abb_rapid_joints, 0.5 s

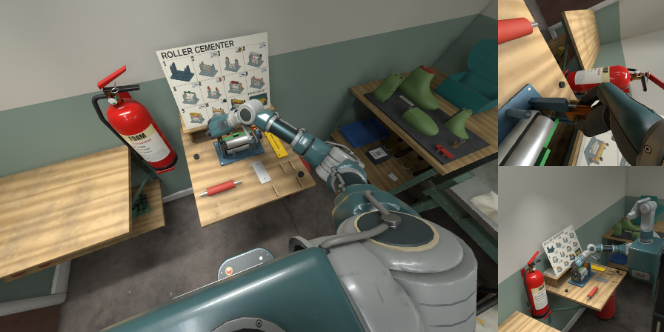R joints 41 34 -46 89 71 -52 -74, 619 -58 140, 56 5 -83, -6 100 3, 16, tips 15 33 124, 21 64 125, 5 65 125, -13 60 122, -28 62 109. Torso joints 804. Base. Head -19 59. Camera 118 -25 689, 48 -16 -86, -32 -95 0
MoveAbsJ [40.9,34.3,-45.8,89.3,71.0,-52.3,-74.2], vmax, fine, tool0;
g_MoveTo 16.3;
Set_thumb [15.3,33.1,123.7];
Set_index [20.9,64.2,125.0];
Set_middle [4.6,64.5,124.7];
Set_ring [-12.9,60.0,121.8];
Set_little [-27.7,61.7,109.2];
Set_torso [804.1];
Set_base [0.0,0.0,0.0];
Set_head [-18.8,59.2];

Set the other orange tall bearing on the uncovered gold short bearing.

MoveAbsJ [38.7,32.9,-46.6,85.5,71.1,-49.3,-78.1], vmax, fine, tool0;
g_MoveTo 1.6;
Set_thumb [16.3,47.3,118.7];
Set_index [20.4,54.2,122.0];
Set_middle [4.0,58.7,122.9];
Set_ring [-12.8,60.2,121.6];
